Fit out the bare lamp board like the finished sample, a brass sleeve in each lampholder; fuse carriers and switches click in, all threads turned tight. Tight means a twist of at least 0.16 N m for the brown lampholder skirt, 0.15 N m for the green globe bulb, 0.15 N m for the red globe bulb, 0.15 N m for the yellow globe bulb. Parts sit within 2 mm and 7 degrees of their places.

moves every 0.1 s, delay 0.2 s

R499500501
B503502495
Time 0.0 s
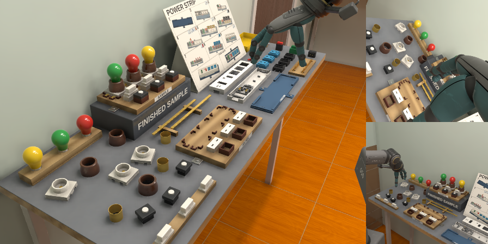C533 R550575420500600500402500519081t513490603i518589604m503590605e641519375

B512506482
R498500500 B524511465
B534515449
B542518438
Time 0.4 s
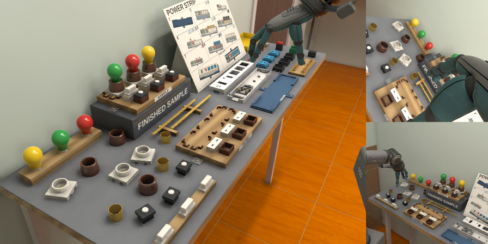C533 R550574421500600500402500521081t513490603i518589604m503590605e639519375

B547519431
B547520430
B544518435
B537516445
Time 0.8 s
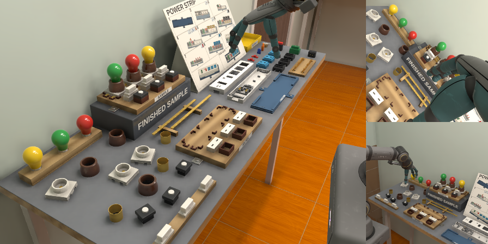C533 R538575434500600500408500539081t513490603i518589604m503590605e621519372

B527512459
B515507476
hold
hold
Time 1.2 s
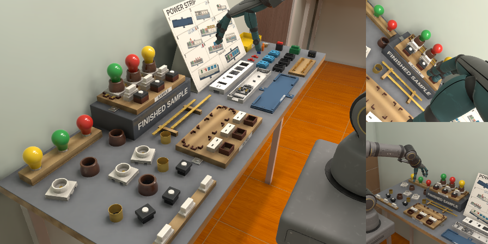C533 R532575446500600500415500552081t513490603i518589604m503590605e604519372

hold
hold
hold
hold
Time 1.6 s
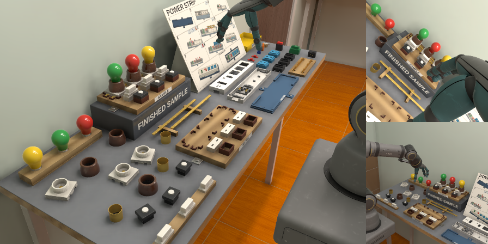C533 R533574446500600500415500553081t513490603i518589604m503590605e602519372

hold
R500504501e500504500
R500510501e500510500
R500519501e500518500
R499527501e500524500
R499533501e500527501
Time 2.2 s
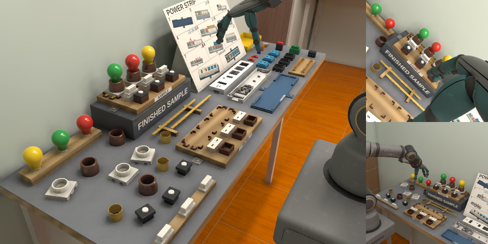C533 R533576446500600500415500553081t513490603i518589604m503590605e603520372

R499532501e500528501
R500531501e500528500
R500529500e500528500
R500528500e500528500
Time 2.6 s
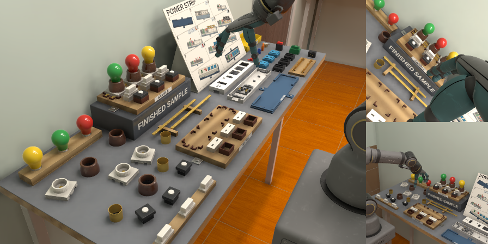C533 R533585446500600500415500553081t513490603i518589604m503590605e602528373

R500527500e500528500
R500527501e500528500
R500527501e500528500
R499527501e500528500
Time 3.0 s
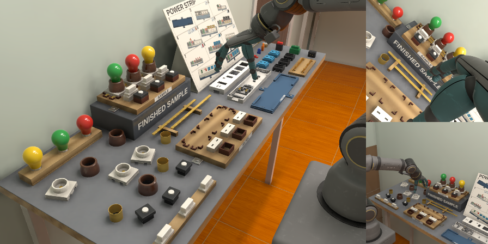C533 R533594446500600500415500553081t513490603i518589604m503590605e603537373

R499525501e500528500
R499520501e500527499
R500512501
hold
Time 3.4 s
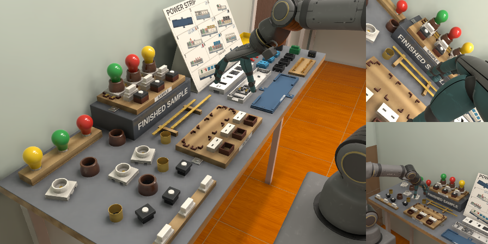C533 R533603446500600500415500553081t513490603i518589604m503590605e603546373

hold
hold
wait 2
Ri501500500m501500500
Ri502500500
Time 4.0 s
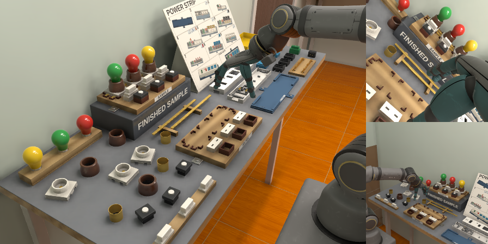C533 R533606446500600500415500553081t513490603i518589604m504590605e602550372

Rm502500500
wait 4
R496503504t500502501i500495501m500498500
R492505510501500501500t500507501i500490501m500492500
R484511520501500502500t500512501i500486501m500488500
R478516530502500504500t500512501i500488500m500488500
R471522539503500505500i500489500m500488500
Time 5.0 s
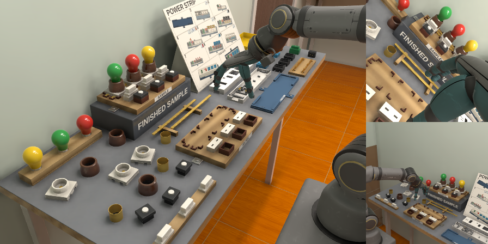C533 R532606447500600500415500553081t513490604i520586605m505588605e602550373

R466527545504500505500t500505499i500489500m500488500
R464531548504501506500t500503498i500489500m500488500
R463535548504501506500t500507499i500488500m500488500
R465538546504501506500t500510500i500489500m500488500
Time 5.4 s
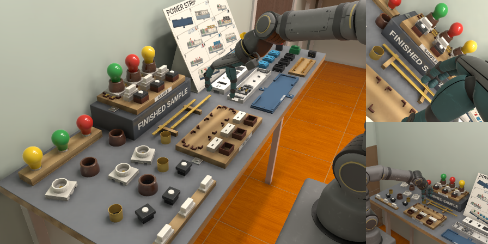C533 R525611456496600502415496552055t513504606i520570606m505573605e593549383

R468541543504500505500t500511500i500494500m500495500
R475541535503500504500t500511500i500496500m500494500
R481538525502500503500t500511500
R489530515t500504499i500496499m500496499
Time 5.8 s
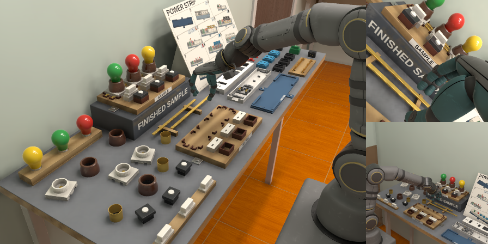C533 R513622471490599506416489552033t513512605i520556606m505558605e580551397

R494522508t501515495i499491497m499490496
R498513504501501501500t500503500i500501500m500499500
Rt501509498i500498499m500497499
Rt499495502i501505501m501504502
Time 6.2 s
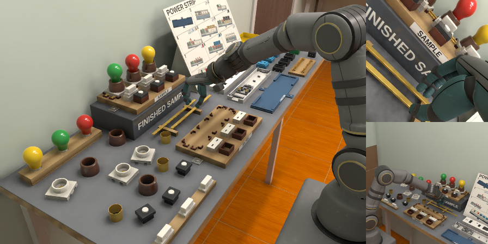C533 R507634479488599507416486552014t513524603i519550605m505552604e573555406

Rt499497501m500503501
hold
hold
hold
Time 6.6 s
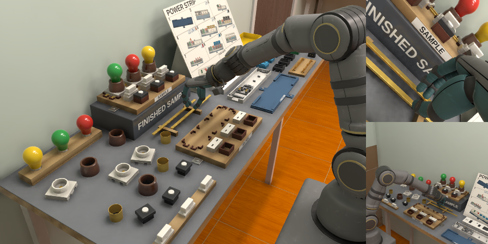C533 R507636480487599508416485553013t513527604i520552605m505552605e573556407

R499504501
R498509502500499501500
R497514502
R498515502t500502500i500498500m500497500
R499514501t500504500i500496500m500495500
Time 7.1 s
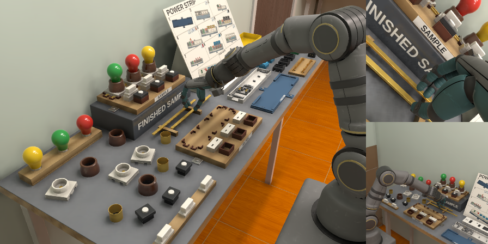C533 R507638480487599508416484552016t512525604i520553605m505553605e573556407

R500510501t500504500i500496500
R500506501t500504500i500496500m500495500
Rt500504500i500496500m500499500
Ri500495500m500501500
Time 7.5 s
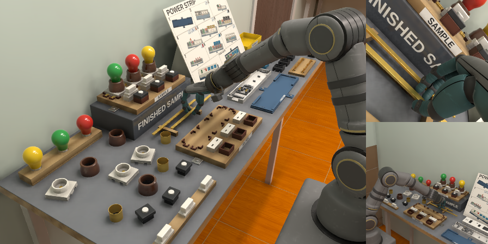C533 R506642480486599508416484552008t513529604i520550605m505549605e572557410

Rt501500500i500499500m500499500
Rt501504499i499498499m500496499
Rt501506497i499497498m500495498
hold
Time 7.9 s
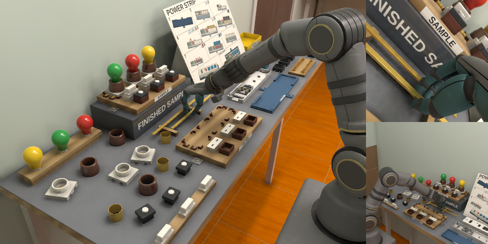C533 R506642480486599508416484552006t513530605i521548606m505549606e572558410

Rt500507498
R500500500
hold
R501497499
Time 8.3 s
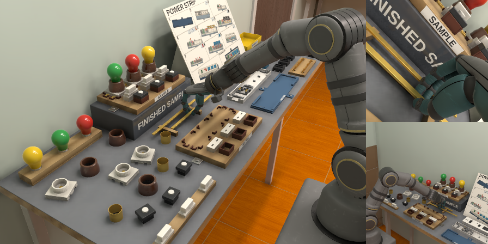C533 R506642480486599508416484552004t513530604i520547605m505547605e572558410

R502493497
R505488489500500499500
R510483477499500498500
R515481465498500497500
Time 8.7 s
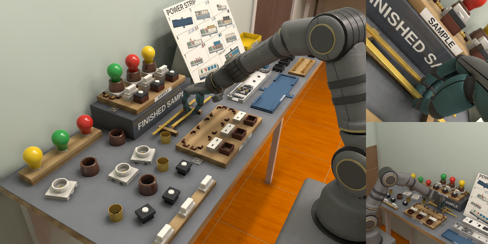C533 R507642480486599508416484552004t513531604i520548605m505547605e573557410

R520484455497499496500
R521490454497499496500
R519498459
R514504470498500497500
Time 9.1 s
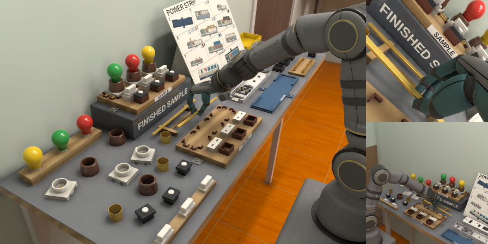C533 R512636469489599506415487552004t513531604i520548605m505547605e577553401

R508509481
R504509491
hold
hold
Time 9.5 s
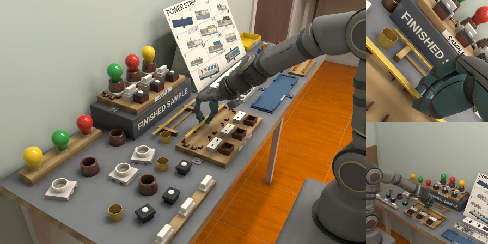C533 R516637459492600505415490552004t513531604i520548605m505547605e583550393

hold
hold
R500500500502499498500
R499500500504499497500
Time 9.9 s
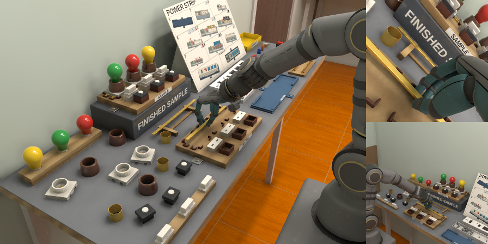C533 R516638458492600504415491552004t513531604i520548605m505547605e583550394

R499500500505499497500
hold
R500502500
R500503500
